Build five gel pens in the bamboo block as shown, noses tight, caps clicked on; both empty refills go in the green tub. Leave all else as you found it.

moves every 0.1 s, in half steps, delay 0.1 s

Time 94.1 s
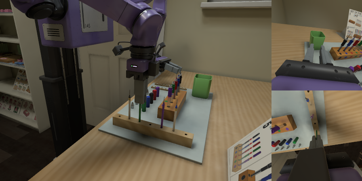C522 R506554369500600500456500410005e433464345 L558555463574521436435500424023e533462506

R512402511e489466509
R532394530e513458519
R552402552
R567410568
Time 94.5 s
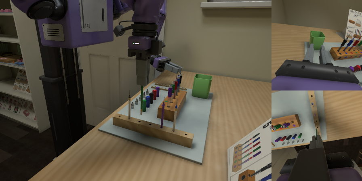C522 R507538371500600500456500410005e431458346 L557555463574521436435500424023e533462506

R574420575
R578434580e578460553
R583450584e584474558
R585472585
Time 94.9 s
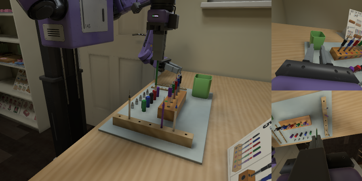C522 R520524383499600499456499410005e444449355 L558555463574521436435500424023e533462506

R582488581
R564506562
R540516541
R517516517
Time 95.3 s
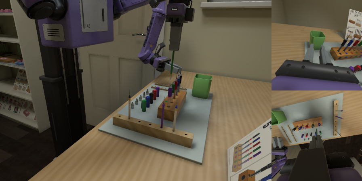C522 R534520398499600499456499410005e459447366 L558555463574521436435500424023e533462506

hold
R500502497501500498500
hold
R500500500
